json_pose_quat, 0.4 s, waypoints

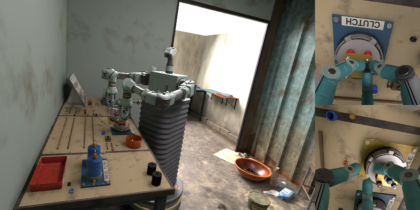R 350 -311 132, 0 1 -100, -57 82 1, 23, tips 0 -20 147, 17 10 147, -17 10 147. L 438 -54 106, 0 0 -100, -3 100 0, 8, tips 0 11 146, 11 -6 146, -10 -6 146. Base. Camera 1381 847 550, -80 -55 -24, -58 80 13
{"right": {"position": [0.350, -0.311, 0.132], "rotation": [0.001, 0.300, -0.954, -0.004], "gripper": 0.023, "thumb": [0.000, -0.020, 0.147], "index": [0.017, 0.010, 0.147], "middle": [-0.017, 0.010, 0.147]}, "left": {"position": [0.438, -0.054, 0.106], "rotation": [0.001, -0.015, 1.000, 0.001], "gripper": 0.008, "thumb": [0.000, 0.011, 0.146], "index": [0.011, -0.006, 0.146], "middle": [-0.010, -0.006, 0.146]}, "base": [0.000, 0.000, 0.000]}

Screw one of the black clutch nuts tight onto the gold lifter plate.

{"left": {"position": [0.437, -0.051, 0.104], "gripper": 0.000, "thumb": [0.000, 0.002, 0.141], "index": [-0.001, 0.001, 0.139], "middle": [0.001, 0.000, 0.139]}}
